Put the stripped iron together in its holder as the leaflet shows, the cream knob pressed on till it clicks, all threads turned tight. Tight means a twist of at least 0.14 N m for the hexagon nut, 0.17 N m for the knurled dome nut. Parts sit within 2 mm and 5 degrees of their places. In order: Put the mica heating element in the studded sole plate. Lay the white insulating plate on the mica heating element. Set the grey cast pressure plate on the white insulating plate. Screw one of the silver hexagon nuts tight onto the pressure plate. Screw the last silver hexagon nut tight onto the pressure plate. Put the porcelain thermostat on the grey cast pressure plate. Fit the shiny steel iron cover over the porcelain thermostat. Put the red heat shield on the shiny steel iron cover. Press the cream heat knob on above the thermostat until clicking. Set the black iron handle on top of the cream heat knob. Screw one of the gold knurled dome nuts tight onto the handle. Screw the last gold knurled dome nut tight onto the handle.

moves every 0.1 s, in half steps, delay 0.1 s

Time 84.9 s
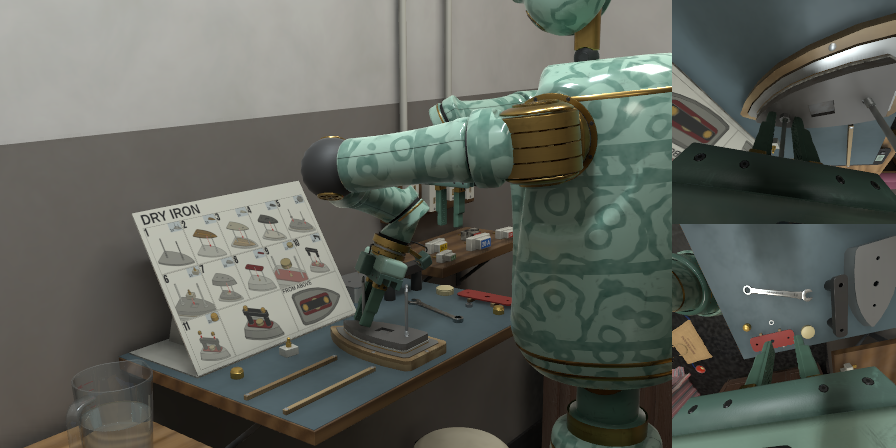C512 R558591660500600500426500567029e621534695 L509623602464592485538500408023e499545551

L503498498498386501500
L506498499500386500500
L505500497500392500500
L503500498500402500500
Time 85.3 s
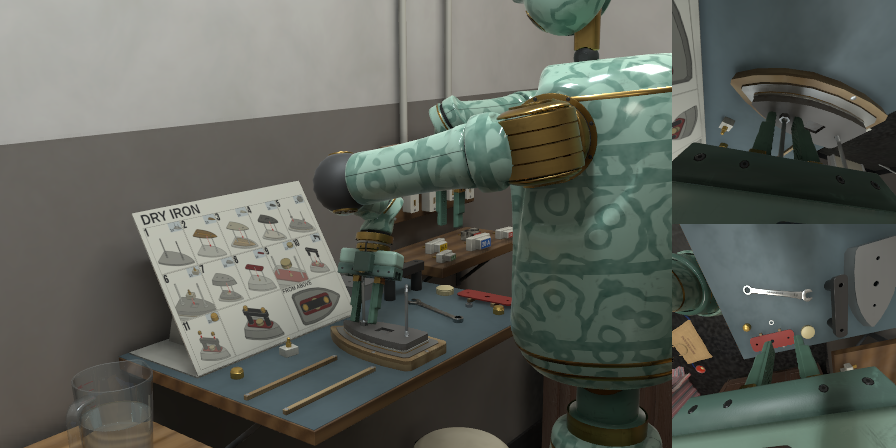C512 R558592660500600500426500567029e621534695 L510623602487592463594500467023e503552554

L502500499500426500486
L500500500500462500500
hold
hold
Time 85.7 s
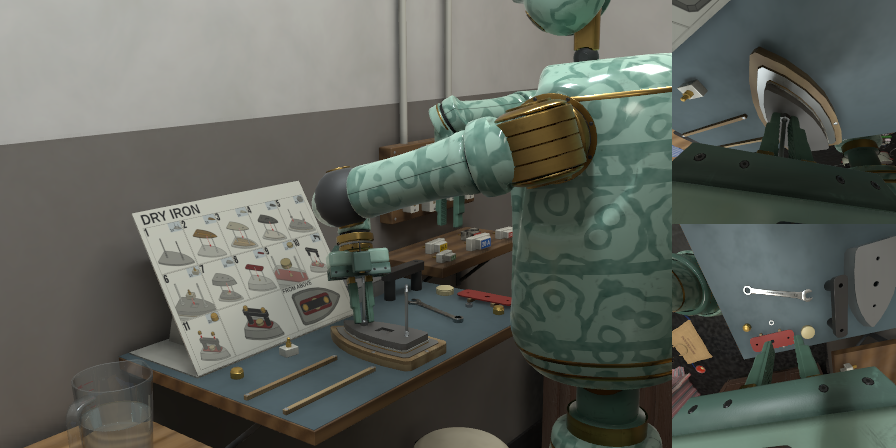C512 R558591660500600500426500567029e621534695 L510623602508592462598500520013e504556553

L500500500501518502496
L499500498501548502500
L497500499500578500500
L497500499500598500500
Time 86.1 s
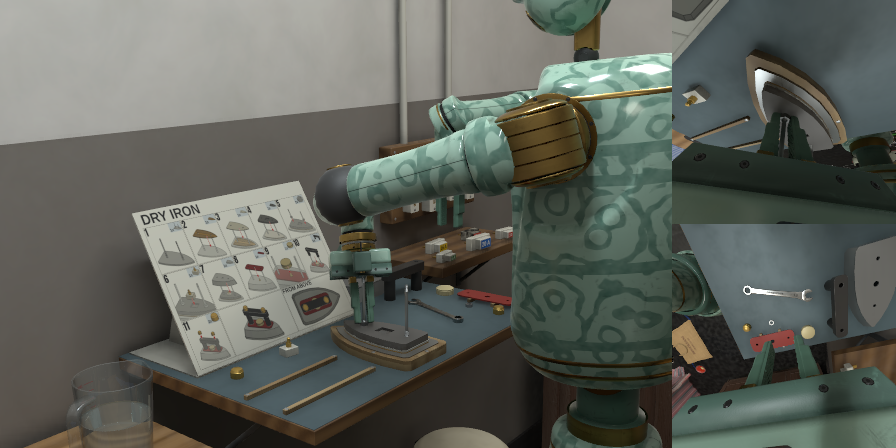C512 R558592660500600500426500567029e621534695 L510623602502592461600500505012e504555553

L496500500500606500500
L496500500500608500500
L496500500500610500500
L497500502500610500500
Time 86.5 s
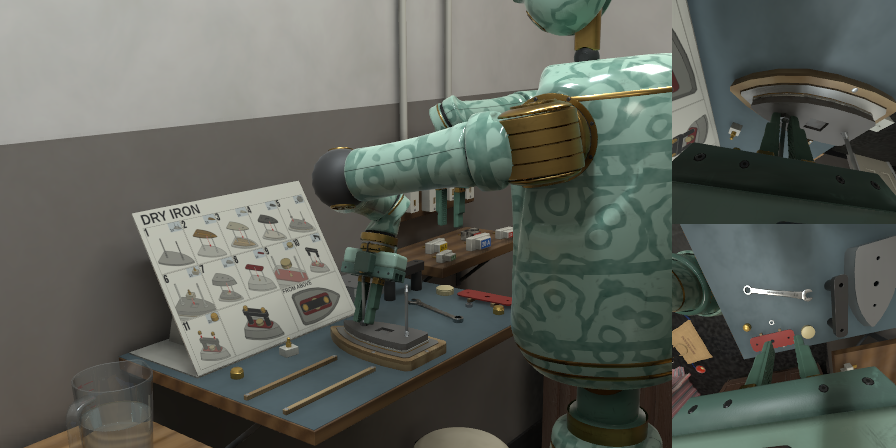C512 R558591660500600500426500567029e621534695 L510623602474592470577501436012e502549554

L497500502499610498500
L497500502499608498500
L498500504500608500500
L499500503500610500500
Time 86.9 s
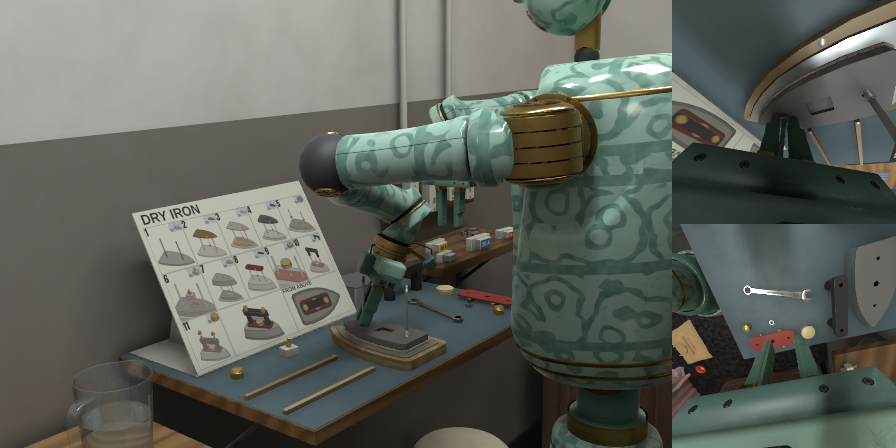C512 R558591660500600500426500567029e621534695 L509623603461592498507501400012e497542548

L499500503500610500500
L499500503500608500500
L501500502500604500500
L501500502500594500500e487476454
